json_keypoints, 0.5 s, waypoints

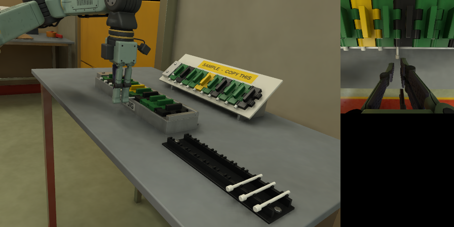R 574 -94 53, 0 0 -100, -1 -100 0, 16. Base. Camera 243 -734 269, 59 73 -34, 80 -60 11
{"arm": {"points": [573.4, -94.6, 172.8, 573.9, -76.3, 52.9, 573.4, -111.8, 52.7]}, "base": [0.0, 0.0, 0.000]}

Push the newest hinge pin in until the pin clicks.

{"arm": {"points": [575.5, -83.6, 172.8, 575.8, -65.4, 52.9, 575.3, -100.9, 52.7]}, "base": [0.1, 0.0, 0.000]}
